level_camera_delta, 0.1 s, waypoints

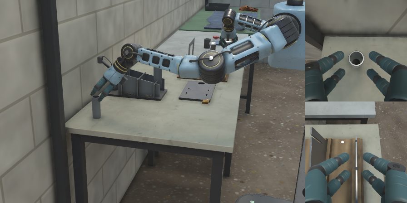R 448 468 2243, 15 81 57, 97 0 -25, 23, tips 19 -19 131, 19 20 131, -19 20 131, -19 -20 131. L -203 498 1445, -60 79 15, 24 0 97, 42, tips 19 30 131, 19 -29 131, -19 -29 131, -19 28 131. Base. Camera 597, 0 35 94, 100 -1 0

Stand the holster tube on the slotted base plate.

R499500500500500500499t500500500i500500500m500500500r500500500 L501528500500500501501t500500500i500499500m500499500r500501500 B500500500
